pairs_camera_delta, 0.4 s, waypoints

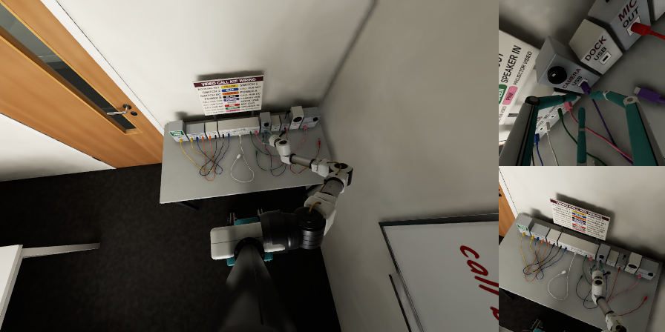R 124 -244 1310, -32 -44 84, 24 82 52, 30, tips 0 -19 199, 22 12 200, -18 10 200. Base. Camera 1202, 0 -36 -93

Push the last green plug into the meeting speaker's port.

position x=-30 y=+89 z=-35 rotation rx=+4.1 ry=+3.2 rz=+9.9 grip=-2 thumb thumb_x=+0 thumb_y=-1 thumb_z=+0 index index_x=-3 index_y=-2 index_z=+0 middle middle_x=-1 middle_y=+0 middle_z=+0 | base forward=+0 left=+0 turn_left=+0.0
